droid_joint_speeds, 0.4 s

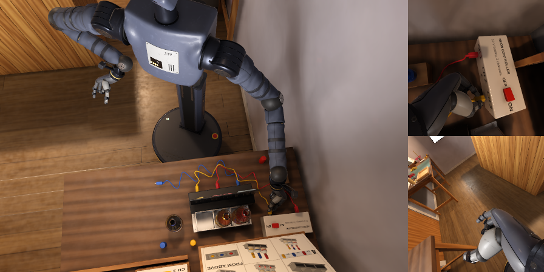R joints -15 67 -73 139 -37 -102 -145, 219 -333 164, 82 3 -56, -20 -92 -35, 53, tips 15 0 124, 15 93 125, 6 43 74, -10 40 66, -22 39 59. L joints -17 38 19 78 34 -49 123, 402 610 46, 77 -16 -62, 37 -67 64, 1, tips 16 -36 124, 16 -58 125, 6 -45 63, -10 -43 56, -22 -42 51. Torso joints 923. Base. Camera 639 340 1350, -33 -11 -94, -36 93 2

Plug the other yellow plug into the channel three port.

[0.00, 0.00, 0.00, 0.00, 0.00, 0.00, -0.01, 0.45, 0.000, 0.000, 0.000, 0.000, 0.000, 0.000, 0.000, 0.000, 0.000, 0.000, 0.000, 0.000, 0.000, 0.000, 0.000, 0.08, 0.01, -0.03, -0.07, 0.00, 0.00, -0.02, 1.00, 0.000, 0.000, 0.000, 0.000, 0.000, 0.000, 0.000, 0.000, 0.000, 0.000, 0.000, 0.000, 0.000, 0.000, 0.000, 0.000, 0.000, 0.000, 0.000]
